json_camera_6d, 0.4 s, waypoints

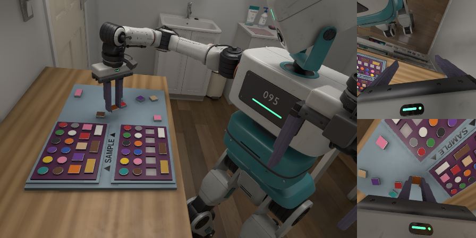R -237 -48 861, -15 80 58, -69 33 -64, 29. L 222 119 408, -15 80 58, 55 55 -62, 128. Base. Camera 562, 15 -80 -58
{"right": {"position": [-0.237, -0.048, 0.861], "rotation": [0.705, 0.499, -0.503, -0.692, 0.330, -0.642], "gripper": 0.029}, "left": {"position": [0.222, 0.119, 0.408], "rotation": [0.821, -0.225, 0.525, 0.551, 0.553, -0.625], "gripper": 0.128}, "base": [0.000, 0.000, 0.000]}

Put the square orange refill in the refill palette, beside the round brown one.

{"right": {"position": [-0.148, 0.045, 0.758], "rotation": [0.944, 0.290, -0.157, -0.293, 0.520, -0.802], "gripper": 0.021}, "left": {"position": [0.222, 0.119, 0.408], "rotation": [0.821, -0.225, 0.525, 0.551, 0.554, -0.624], "gripper": 0.128}, "base": [0.000, 0.000, 0.000]}
